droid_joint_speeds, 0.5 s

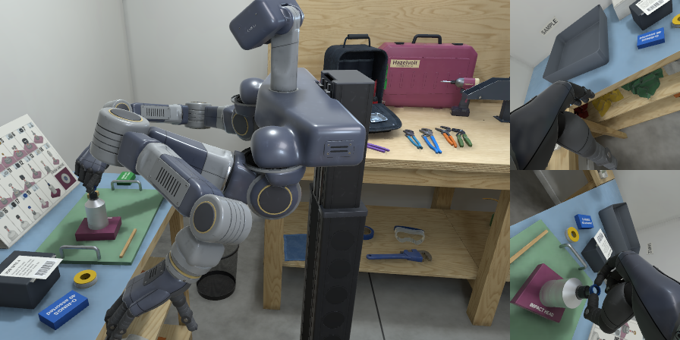R joints 51 80 -76 90 97 -64 -58, 548 -150 154, 37 -1 -93, 8 100 2, 6, tips 18 32 106, 18 61 108, 6 45 65, -10 42 57, -22 41 52. L joints -1 110 84 125 -79 -104 -122, 296 407 183, 0 0 -100, -100 0 0, 96, tips 15 12 123, 21 -106 124, 4 -106 125, -13 -107 122, -28 -104 102. Torso joints 562. Base. Camera 180 924 699, -8 -90 -42, -100 9 1

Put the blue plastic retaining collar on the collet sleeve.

[-0.04, 0.01, -0.01, -0.07, 0.03, -0.06, 0.01, 1.00, 0.000, 0.000, 0.000, 0.000, 0.000, 0.000, 0.000, 0.000, 0.000, 0.000, 0.000, 0.000, 0.000, 0.000, 0.000, 0.00, 0.00, 0.00, 0.00, 0.00, 0.00, 0.00, 0.00, 0.000, 0.000, 0.000, 0.000, 0.000, 0.000, 0.000, 0.000, 0.000, 0.000, 0.000, 0.000, 0.000, 0.000, 0.000, 0.000, 0.000, 0.000, 0.000]
